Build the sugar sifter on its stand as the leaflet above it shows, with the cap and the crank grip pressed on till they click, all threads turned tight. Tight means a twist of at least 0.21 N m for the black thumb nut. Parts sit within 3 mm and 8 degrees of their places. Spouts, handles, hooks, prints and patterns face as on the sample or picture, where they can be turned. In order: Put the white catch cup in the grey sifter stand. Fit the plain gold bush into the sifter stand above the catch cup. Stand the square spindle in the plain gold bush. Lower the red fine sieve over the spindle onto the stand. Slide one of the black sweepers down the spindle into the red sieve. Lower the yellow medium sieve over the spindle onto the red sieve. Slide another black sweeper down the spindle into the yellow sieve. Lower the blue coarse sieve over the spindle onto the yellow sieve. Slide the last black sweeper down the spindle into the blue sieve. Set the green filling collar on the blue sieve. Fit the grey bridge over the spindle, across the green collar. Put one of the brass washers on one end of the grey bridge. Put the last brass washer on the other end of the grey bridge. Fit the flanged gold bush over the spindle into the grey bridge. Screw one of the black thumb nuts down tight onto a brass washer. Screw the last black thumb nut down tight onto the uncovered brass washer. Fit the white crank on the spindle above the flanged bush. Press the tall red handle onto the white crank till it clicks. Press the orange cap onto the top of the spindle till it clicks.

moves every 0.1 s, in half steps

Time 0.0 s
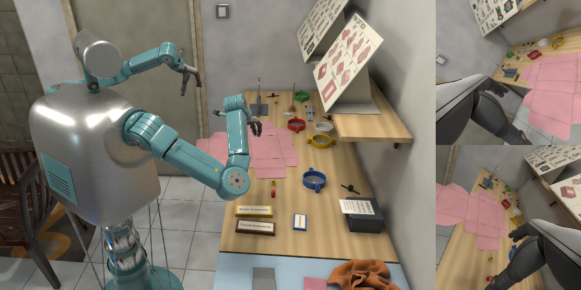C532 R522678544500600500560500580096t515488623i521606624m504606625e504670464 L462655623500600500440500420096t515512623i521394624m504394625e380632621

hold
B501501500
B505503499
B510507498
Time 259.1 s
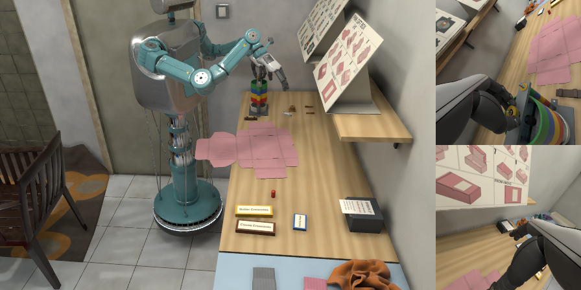C532 R559647609528595511541498409096t515483620i521610623m504611622e478638599 L552692748508600504431503573020t515472624i524440625m506436625e477668804

L502508498
L500506498
L500506500
L500506500
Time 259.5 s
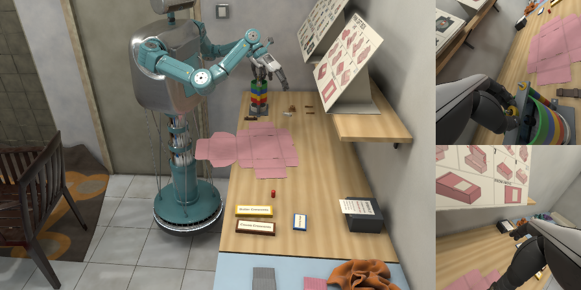C532 R559647609528595511541498409096t515483620i521610623m504611622e478638599 L552694748509599504431503573020t515472624i524440625m506436625e477668804

L500508500
L500510500
L500500500t501488497m500506498
hold
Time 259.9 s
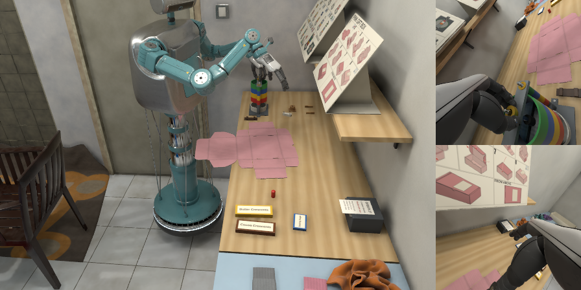C532 R559646609528595511541498409096t515483620i521610623m504611622e478638599 L552694748509599504431503573019t515472624i524440625m506436625e477669804

L500498500
Li499505498
hold
hold
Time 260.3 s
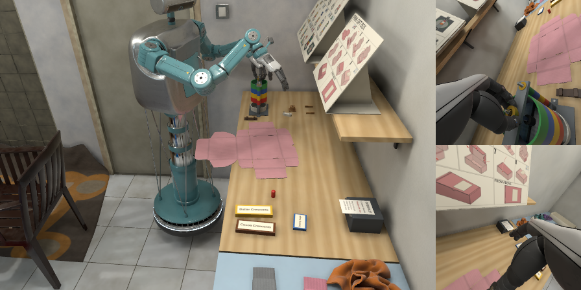C532 R559647609528595511541498409096t515483620i521610623m504611622e478638599 L552694748509599504431503573019t515472624i524440625m506436625e477668804

L500494502t501490498i499503499m500505498
L500488502
hold
hold
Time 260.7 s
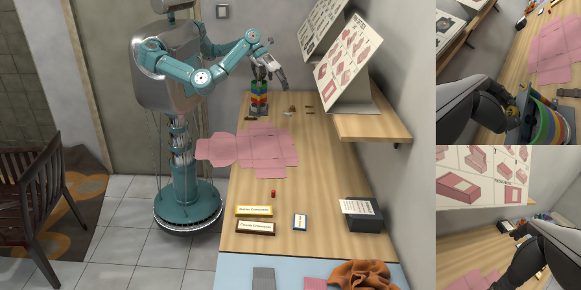C532 R559646609528595511541498409096t515483620i521610623m504611622e478638599 L552693748509599504431503573020t515472624i523439625m506436625e477668804

hold
L500500500502502500500
L498502498504502498500
L498504496504500496500
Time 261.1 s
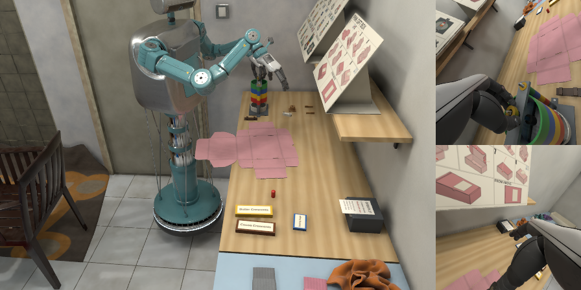C532 R559647609528595511541498409096t515483620i521610623m504611622e478638599 L552693748510599506432502573020t515472625i523439625m506436625e477668804

L498504496502500496500
L498506498502500498500
L498506500
L498506500
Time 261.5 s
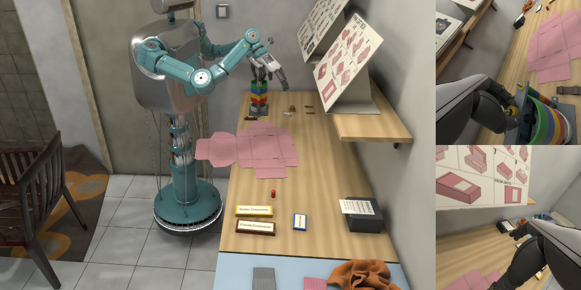C532 R559647609528595511541498409096t515483620i521610623m504611622e478638599 L551694748511599507432502573020t515472625i523439625m506436625e477668804

L500506500
L500506500
L500508500
L500510500t500489497
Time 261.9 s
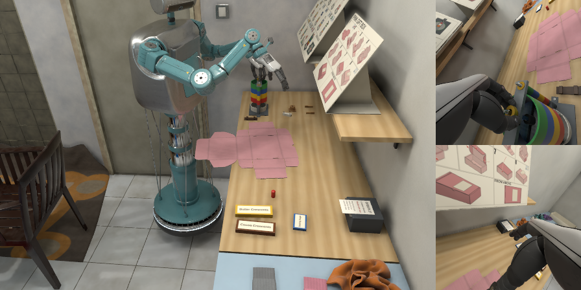C532 R559646609528595511541498409096t515483620i521610623m504611622e478638599 L551695748512599507432503573020t515472625i523439625m506436625e476668804

L500500500t500487496i500505499m500506498
hold
Lm500507498
hold
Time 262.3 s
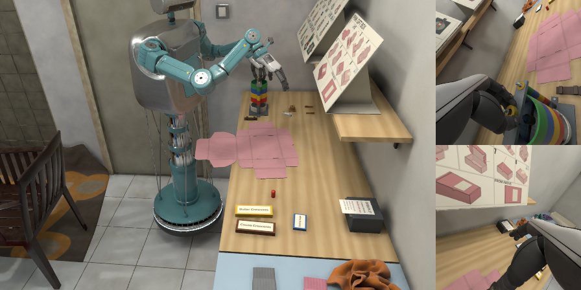C532 R559647609528595511541498409096t515483620i521610623m504611622e478638599 L551694748511599507432502573019t515471624i524440625m506435625e477668804

hold
hold
L500500502t500492498i499503499m500505498
Lt500498500i500501500m500501500
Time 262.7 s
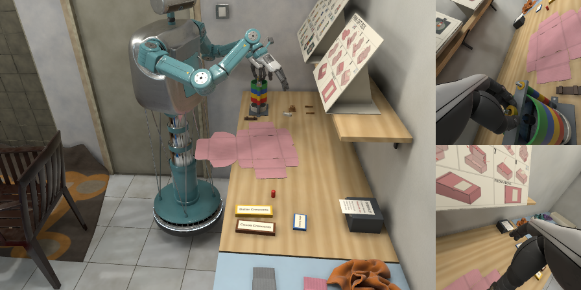C532 R559647609528595511541498409096t515483620i521610623m504611622e478638599 L551694748511599507432502573019t515471624i524440625m506435626e476668804

Lt500501500i500499500m500499500
Lt500501500i500498500m500499500
Lt500502500i500497500m500498500
Lt500502500i500497500m500497500
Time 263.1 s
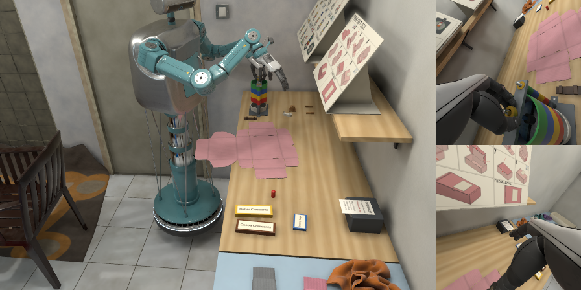C532 R559647609528595511541498409096t515483620i521610623m504611622e478638599 L551694748511599507432502573024t514474624i524437625m506433626e476668804

Lt500506500i500491500m500494500
Lt501504500m500496500
hold
hold
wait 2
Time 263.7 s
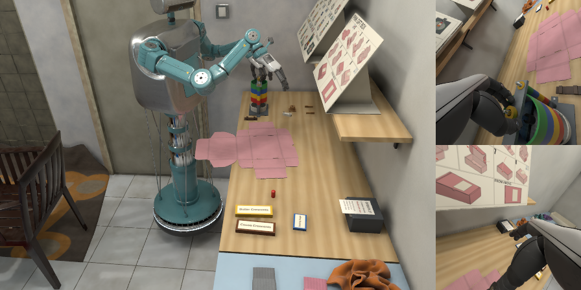C532 R559647609528595511541498409096t515483620i521610623m504611622e478638599 L551694748511599507432502573034t515478624i524429625m506428626e476668804

L500498498
L498498496
L498498498
hold
hold
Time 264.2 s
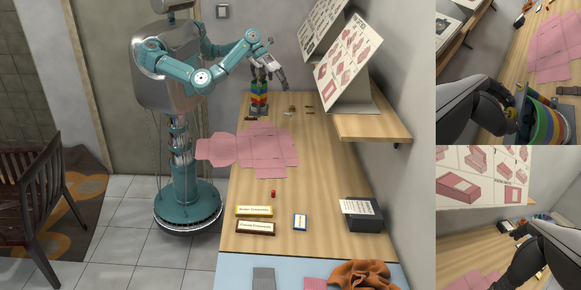C532 R559647609528595511541498409096t515483620i521610623m504611622e478638599 L551694747511599507432502573034t515478624i524429625m506428626e477668804

hold
Lt500494500i499505500m500506499
hold
Li500506500m500506500
Lt500496500i500505500m500505500
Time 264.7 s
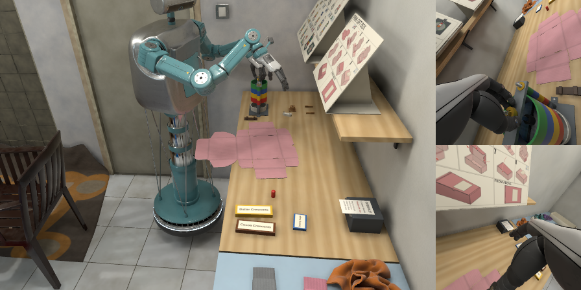C532 R559647609528595511541498409096t515483620i521610623m504611622e478638599 L551694747511599507432502573023t515473624i524435626m506434626e477668804

Lt500501500i500505500m500499500
Li500506500m500499500
Li500506500
Li500506500
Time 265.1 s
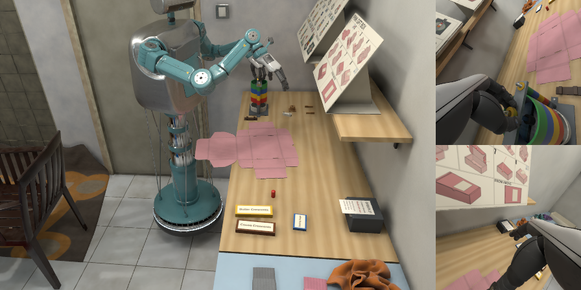C532 R559647609528595511541498409096t515483620i521610623m504611622e478638599 L551694747511599507432502573021t515474624i524442626m507434626e477668804

Li500506500
Li500506500
Lt500497499i500502499m500502499
Lt500492498i499503498m500505498
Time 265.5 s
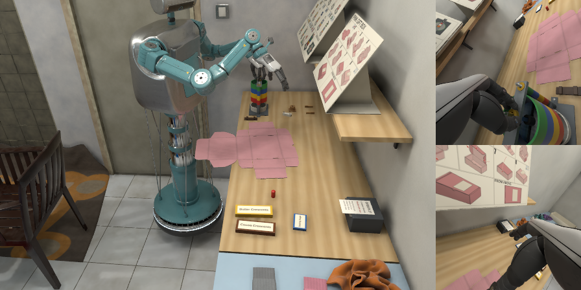C532 R559647609528595511541498409096t515483620i521610623m504611622e478638599 L551694747511599507432502573016t515472624i524447625m506435625e477668804

Lt501487498i499505498m500507498
Lt501490498
Lt500498500i500501500m500501500
Lt500501500i500498500
hold
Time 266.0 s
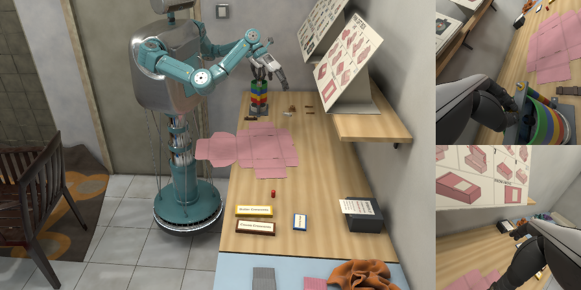C532 R559647609528595511541498409096t515483620i521610623m504611622e478638599 L551694747511599507432502573007t516466623i523450624m507438624e477668804

Lt500499500i500499500
hold
L502500500
L502496500
L502492502t500498499
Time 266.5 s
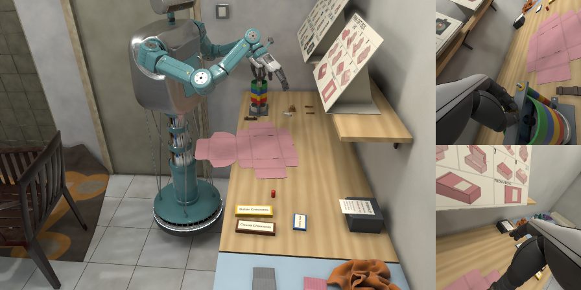C532 R559647609528595511541498409096t515483620i521610623m504611622e478638599 L551694747511599507432502573007t516466623i523449624m507438624e477668804

L500492502i500501500
Lt500496499i500503500m500503500
L500500500t500496499m500504499
Lt499501502i501500501m500502501
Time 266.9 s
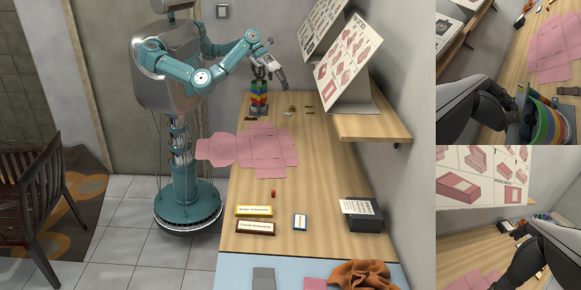C532 R559647609528595511541498409096t515483620i521610623m504611622e478638599 L551693748511599507432502573001t516462622i523451624m507441624e477668804

Lt499501502m500503501
Lt499500502
Lt500497500m500504500
Lt500495500m500505500
Lt500505500i500488501m500495500
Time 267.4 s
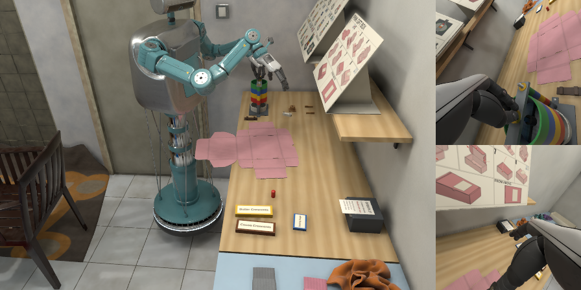C532 R559647609528595511541498409096t515483620i521610623m504611622e478638599 L551693748511599507432502573000t515462625i524450625m507444626e477668804

Lt500513500i501482501m500487500
Lt500519499i501480501m499480499
Lt500512499i499488499m500488499
Lt500505500m500496500
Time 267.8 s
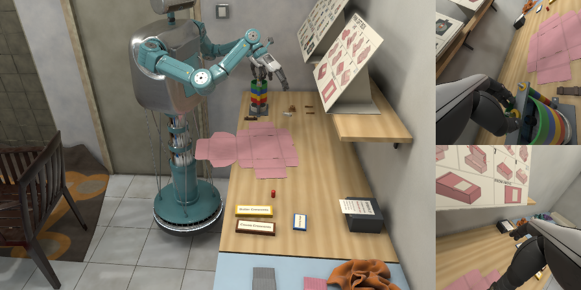C532 R559647609528595511541498409096t515483620i521610623m504611622e478638599 L551693748511599507432502573035t515478624i525430626m506427625e477668804

hold
Lt500499500
Lt500499500m500501500
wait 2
L500492498
L498480496
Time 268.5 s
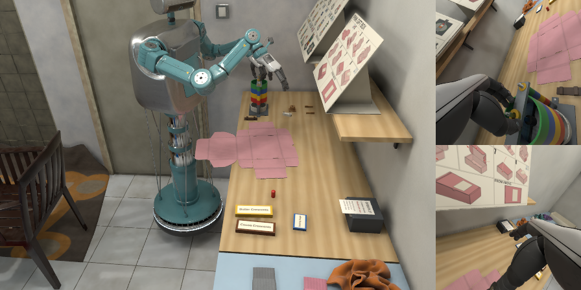C532 R559647609528595511541498409096t515483620i521610623m504611622e478638599 L551692747511599507432502573035t515478624i524429625m506428625e477668804

L493468484
L484462463
L473468439
L466482418
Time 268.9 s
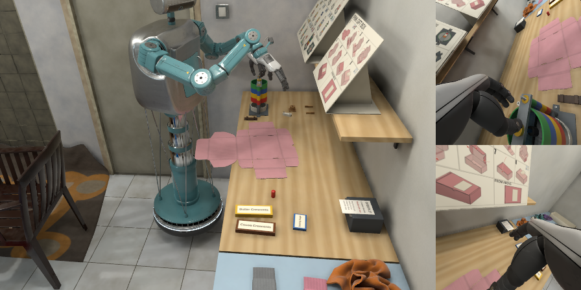C532 R559647609528595511541498409096t515483620i521610623m504611622e478638599 L548685740511599508432502573035t515478624i524429625m506428625e483667803

L468494420
L475500439
L486500465
L495500486
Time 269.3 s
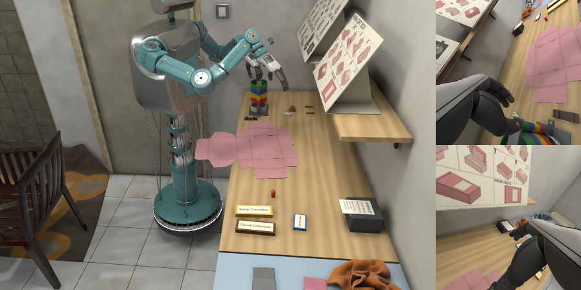C532 R559647609528595511541498409096t515483620i521610623m504611622e478638599 L543685727511599508432502573035t515478624i524429625m506428625e489670797

hold
hold
hold
B501502496
B503509486
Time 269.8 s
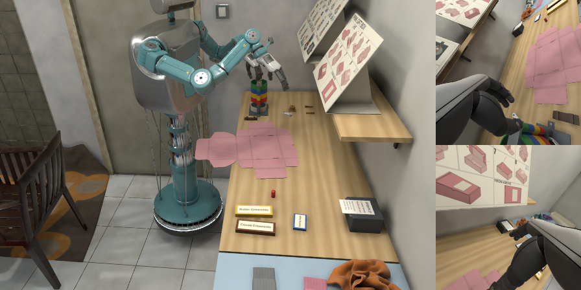C532 R558646608528595511540498408096t515483620i521610623m504611622e478638599 L543685726511599507432502573035t515478624i524429625m506428625e490670797

B506519472
B509528457
B511535445
B514541437
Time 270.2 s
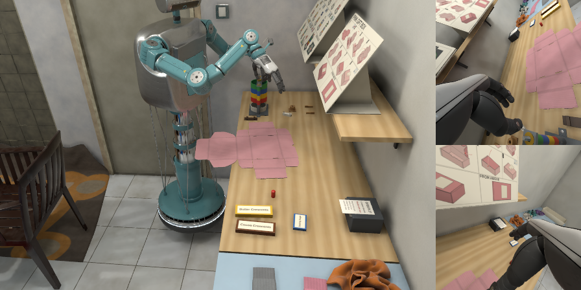C532 R555646602530595507529498404096t515483620i521610623m504611622e473638603 L554685721512599506442502581035t515478624i524429625m506428625e509670798

B516544431
B516545429
B515544430
B514541435
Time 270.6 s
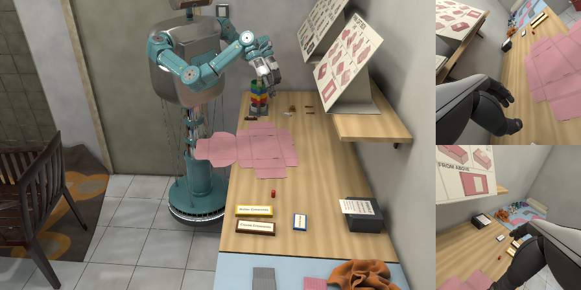C532 R546647593530595501508498400096t515483620i521610623m504611622e467639611 L571685710513599503460502592035t515478624i524429625m506428625e544670793

B513536443
B510530454
B507521467
B504511482
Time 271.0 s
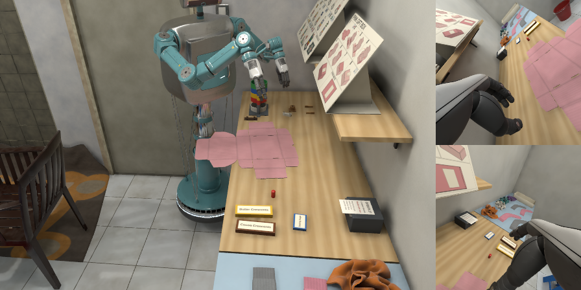C532 R540647588530595496493498400096t515483620i521610623m504611622e463639617 L581685699513599501474502597035t515478624i524429625m506428625e566670786

hold
hold
hold
hold
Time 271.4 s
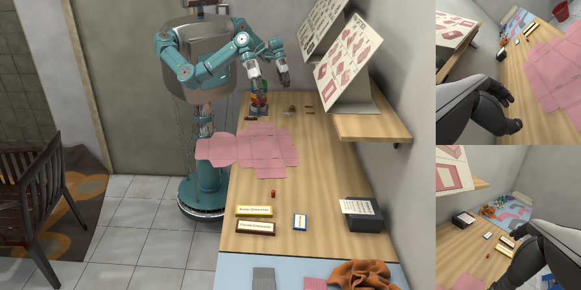C532 R538647587530595496492498400096t515483620i521610623m504611622e463638617 L581685698513599501475502597035t515478624i524429625m506428625e567670785

hold
hold
L498500500
hold
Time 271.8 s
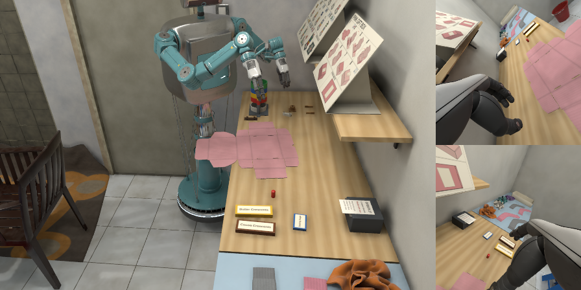C532 R539647587530595496492498400096t515483620i521610623m504611622e463638617 L581685698513599501475502597035t515478624i524429625m506428625e567670786

hold
hold
L510508508500494500500
L523520521498488500500
L542538538498478502500
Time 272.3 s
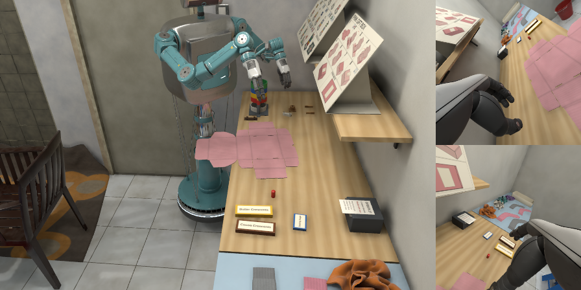C532 R539647587530595496492498400096t515483620i521610623m504611622e463638617 L583687700513599501471503596035t515478624i524429625m506428625e566670788

L558550553498472502500
L569560561498466502500
L573562565496462502500
L573564567496462502500
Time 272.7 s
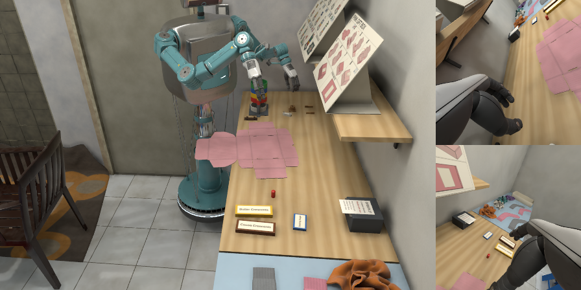C532 R539647587530595496492498400096t515483620i521610623m504611622e463638617 L596698713511599502449504586035t515478624i524429625m506428625e555671798

L573564567496462502500
L573564565498462502500
L573562563498462502500
L577558562498464502500
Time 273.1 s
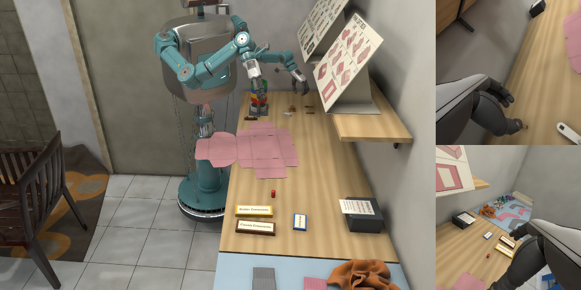C532 R539647587530595496492498400096t515483620i521610623m504611622e463638617 L611712727508600502428504569035t515478624i524429625m506428625e547674800

L584554556498466500500
L594542546498470500500
L601532535498472502500
L607524529498474500500
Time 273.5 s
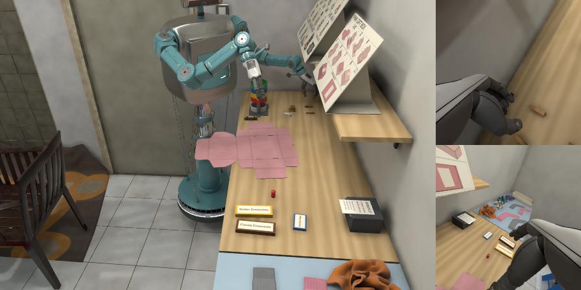C532 R539646587530595496492498400096t515483620i521610623m504611622e463638617 L630721737506600502414504551035t515478624i524429625m506428625e551676795

L607524523498474500500
L597524516498470500500
L586524510496468500500
L570526503496466502500
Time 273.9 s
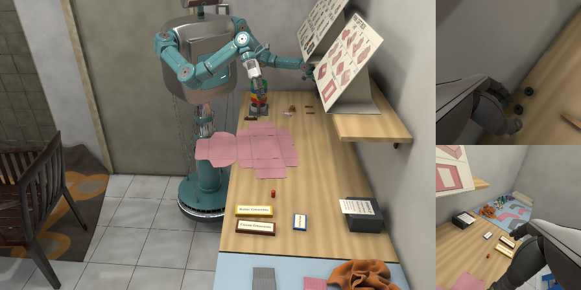C532 R539647587530595496492498400096t515483620i521610623m504611622e463638617 L650727742505600501405504532035t515478624i524429625m506428625e562675784

L558524499498466502500
L540518496498472500500
L526510495498482500500
L512504497500492500500
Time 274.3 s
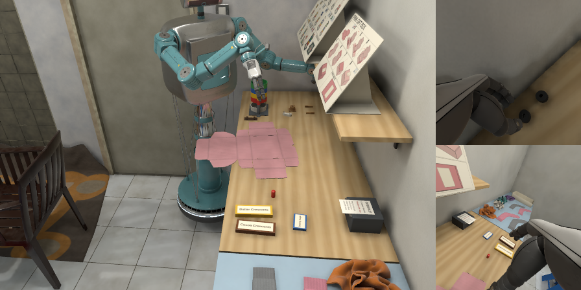C532 R539647587530595496492498400096t515483620i521610623m504611622e463638617 L659731742503600499401503512035t515478624i524429625m506428625e567675773

hold
L500500498
hold
hold
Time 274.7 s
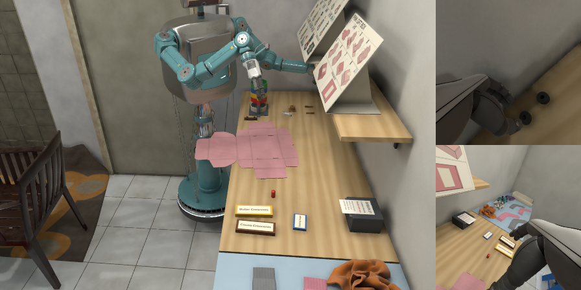C532 R539647587530595496492498400096t515483620i521610623m504611622e463638617 L660731742503600500401503511035t515478624i524429625m506428625e568675772

L502516498
L502534498500500498500
L502548498
L500550498
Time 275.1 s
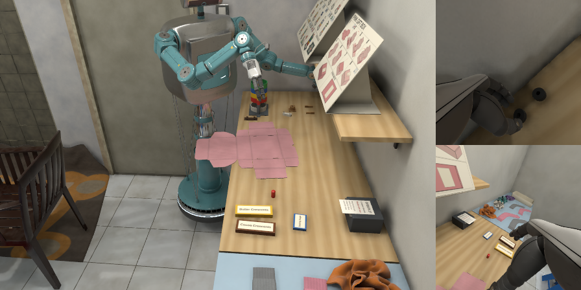C532 R539647587530595496492498400096t515483620i521610623m504611622e463638617 L660739741504600500401504511035t515478624i524429625m506428625e568675770

L500542500
L500530500
L500514500
hold
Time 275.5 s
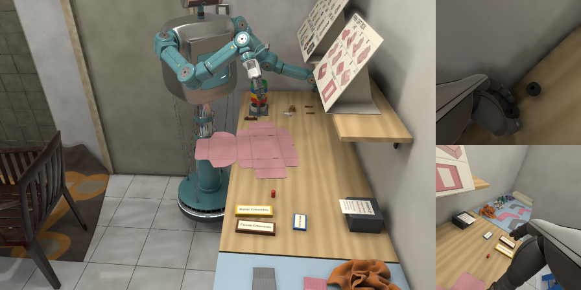C532 R539647587530595496492498400096t515483620i521610623m504611622e463638617 L660744741504600500401504512035t515478624i524429625m506428625e569675767

hold
Lt500498500i500502500m500503500
Lt500495500i500504500m500505500
Lm500505500
Lt500496500i500504500m500505500
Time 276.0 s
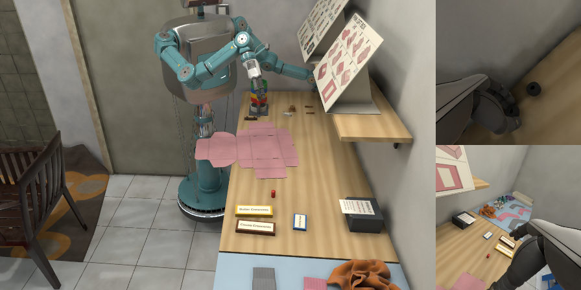C532 R539647587530595496492498400096t515483620i521610623m504611622e463638617 L660744741504600500401504511026t516474624i524432625m506433625e569675767

Lt500496500i500504500m500505500
Lt500501500i500504500m500501500
Li500504500
Li500505500
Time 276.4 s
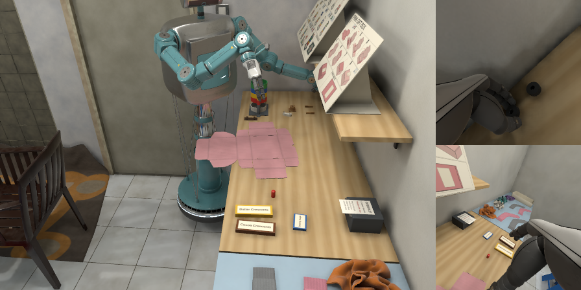C532 R539647587530595496492498400096t515483620i521610623m504611622e463638617 L660744741504600500401504511025t515475625i524436625m507435626e569675767

Lt500493499i500501500m500503499
Lt501488498i500501499m500505498
Lt501492498i500499499m500503499
Lt500493498i499502499m500504499
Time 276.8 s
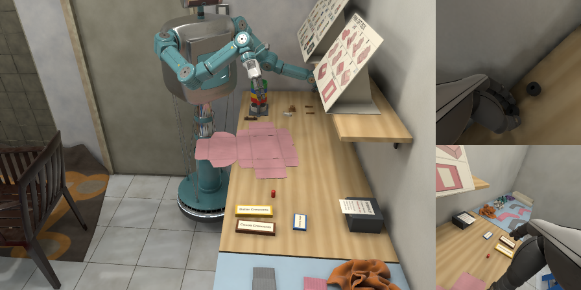C532 R539647587530595496492498400096t515483620i521610623m504611622e463638617 L660744741504600500401504511022t516472624i524436625m507435625e569675767

Lt500492498i499504499m499505498
Lm499506498
hold
Lt500491498
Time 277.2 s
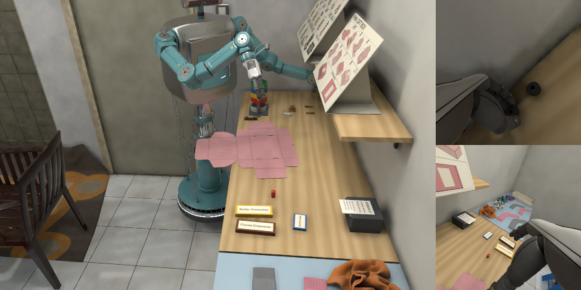C532 R539647587530595496492498400096t515483620i521610623m504611622e463638617 L660744741504600500401504511021t516472624i524437625m506436625e569675767

L500494500
L500480502
L493464514500498500500
L483452529
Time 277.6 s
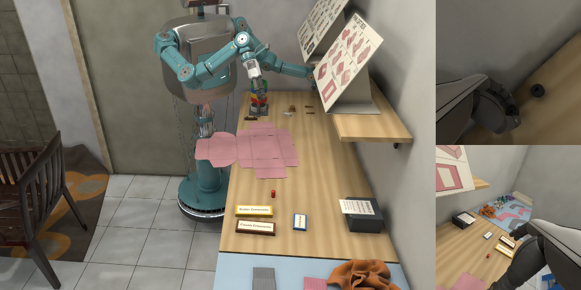C532 R539647587530595496492498400096t515483620i521610623m504611622e463638617 L659739743504600500401504511021t516472624i524437625m506436625e567676770

L470452551
L459458570500498500500
L447464572500496500500t500489498i499504499m500506498
L437462557500496500500t500488497i499505499m500507498
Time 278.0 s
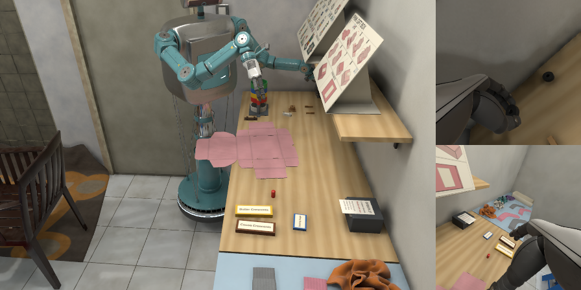C532 R539647587530595496492498400096t515483620i521610623m504611622e463638617 L650730756505600500400505509021t516472624i523437625m506436625e558677785

L426456535500494500500
L417448514500492502500
L412444502500490502500m500507497
L410444498500490502500
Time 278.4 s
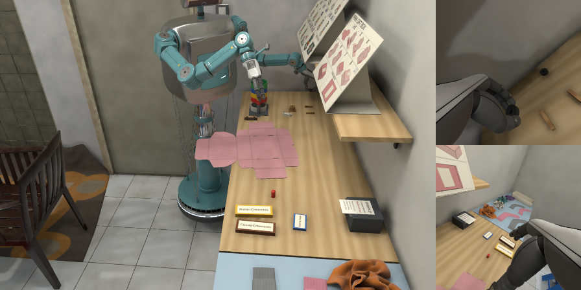C532 R539647587530595496492498400096t515483620i521610623m504611622e463638617 L634720759504600500400504504021t516472624i523437625m506436626e544679795

L410444494500490500500
L412444492500490500500
L421444484500490502500
L435446469500492502500
